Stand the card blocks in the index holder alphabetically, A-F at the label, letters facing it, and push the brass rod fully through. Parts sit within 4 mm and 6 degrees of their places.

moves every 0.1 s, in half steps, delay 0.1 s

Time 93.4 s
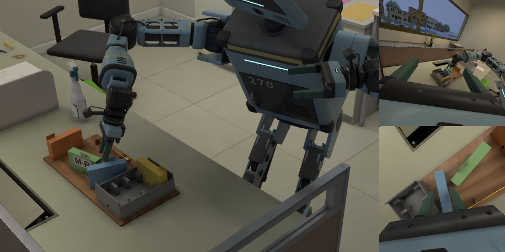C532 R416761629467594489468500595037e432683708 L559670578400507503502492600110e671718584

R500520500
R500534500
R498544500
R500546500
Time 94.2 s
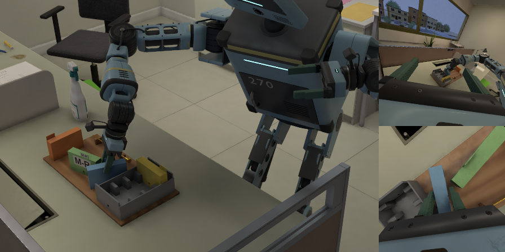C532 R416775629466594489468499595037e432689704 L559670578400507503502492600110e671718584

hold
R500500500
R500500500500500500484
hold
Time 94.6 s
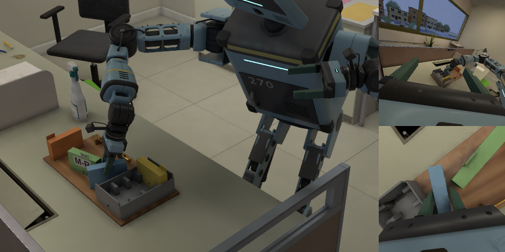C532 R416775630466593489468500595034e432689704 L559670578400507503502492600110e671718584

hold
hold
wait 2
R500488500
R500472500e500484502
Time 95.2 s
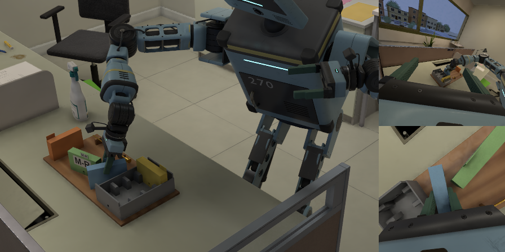C532 R416775630466594489468499595029e432689705 L559670578400507503502492600110e671718584

R500444498e501470508
R502422500
R504406498500504500500
R512406497502512500500
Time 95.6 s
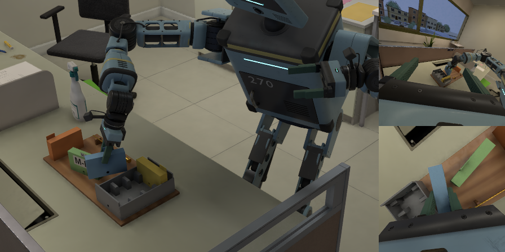C532 R416760630466594490469499595029e432683708 L559670578400507503502492600110e671718584

R525416488500528502500
R541442481500544504500e511468455
R554470474500558506500e517472429
R560490470499568508500e522484411
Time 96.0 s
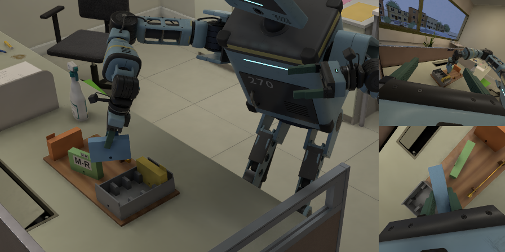C532 R424747626462593501500499600029e434676699 L559670578400507503502492600110e671718584

R564504470502570506500e526496408
R566514472502570506500e533504404
R564520472502568506500e534512412
R562520472502564504500e535514422
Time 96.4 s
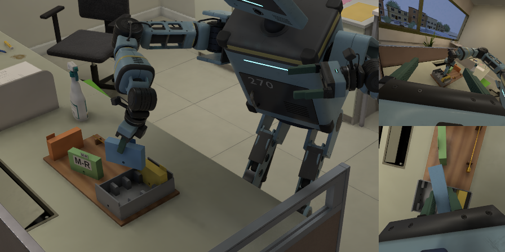C532 R438749619463590522550499586029e441677679 L559670578400507503502492600110e671717584

R552524479502552502500
R539528485502540504500
R523526490502524502500
R510522495500510500500
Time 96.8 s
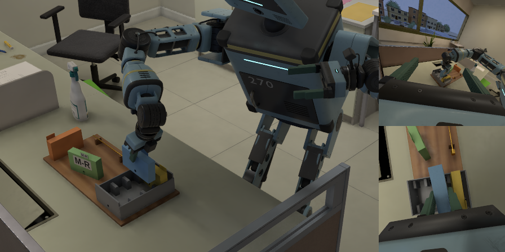C532 R446755616470589534574500567029e446681668 L559670578400507503502492600110e671718584

R502512498
R500504502500500500500
hold
R500498500
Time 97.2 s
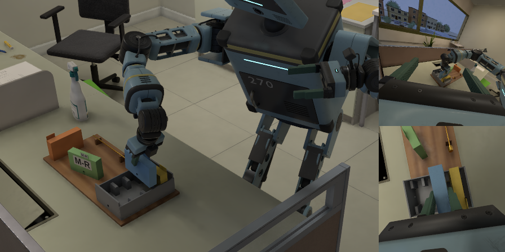C532 R447757615470589534575500566029e446682667 L559670578400507503502492600110e671718584

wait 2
R498502500
R494508502
R496512502
R500512500
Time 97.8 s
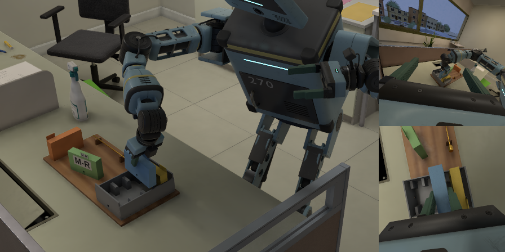C532 R446758616470589534575500566029e446683667 L559670578400507503502492600110e671718584

R502510496
R504510494
R504512496
R502516500
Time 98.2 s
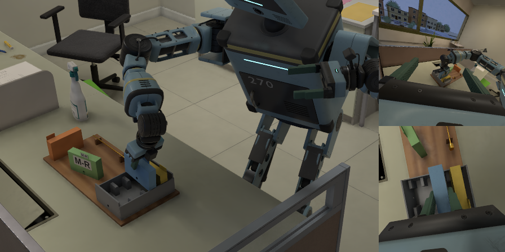C532 R446761615470589534575500566029e447685666 L559670578400507503502492600110e671718584

R500522502496500496500
R496530504492500493500
R496534504489500491500
R496534504491500491500
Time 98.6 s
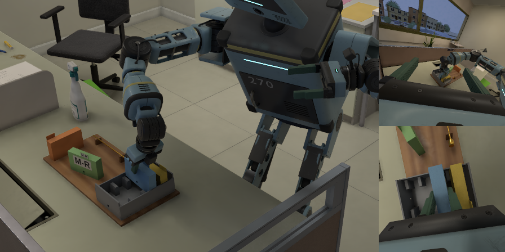C532 R446767616473591531575500566029e445688669 L559670578400507503502492600110e671718584

R496528504494500496500
R498520502498500498500
R500508500
R500502500
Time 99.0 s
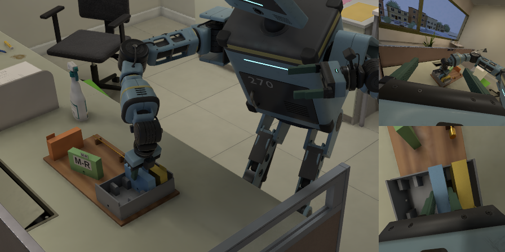C532 R445773617477593528575499566029e444691670 L559670578400507503502492600110e671718584

hold
hold
R500500500500500500510
R500500500500500500507
hold
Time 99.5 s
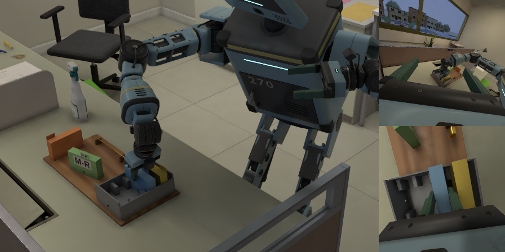C532 R445773616477593528575499566039e444691670 L559670578400507503502492600110e671718584

hold
hold
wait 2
R500488500
R500474500
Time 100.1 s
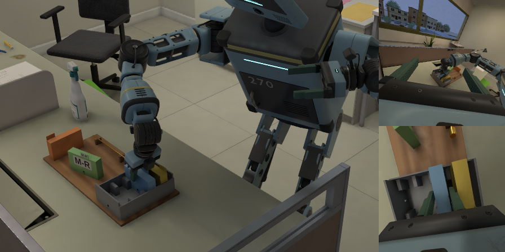C532 R445773617477593528575499566036e444691671 L559670578400507503502492600110e671718584

R500450500
R496430504500500500503
R481422511500498500500
R464432522500494500500e484460535
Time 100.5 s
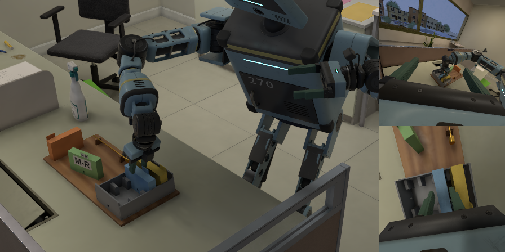C532 R444761617476593527575499566039e442684674 L559670578400507503502492600110e671718584

R441456536500490500500e479472551
R423482547500488500500e474488562
R412498552500488500500e476496560
R410504552502486500500
